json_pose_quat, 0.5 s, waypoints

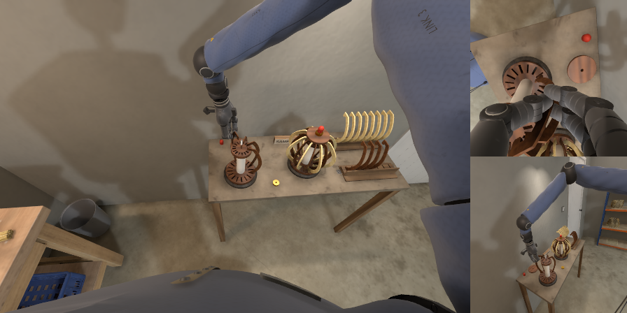R 737 113 218, 3 -16 -99, 99 -10 5, 0, tips 0 -6 174, 15 2 175, -15 8 177. Base. Head 8 53. Camera 133 9 869, 60 8 -80, 14 -99 0
{"arm": {"position": [0.737, 0.113, 0.218], "rotation": [0.072, 0.741, 0.666, -0.042], "gripper": 0.000, "thumb": [0.000, -0.006, 0.174], "index": [0.015, 0.002, 0.175], "middle": [-0.015, 0.008, 0.177]}, "base": [0.000, 0.000, 0.000], "head": [0.136, 0.921]}

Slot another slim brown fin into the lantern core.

{"arm": {"position": [0.735, 0.112, 0.206], "rotation": [0.073, 0.741, 0.666, -0.046], "thumb": [0.000, 0.016, 0.162], "index": [0.015, -0.015, 0.165], "middle": [-0.015, -0.016, 0.164]}}
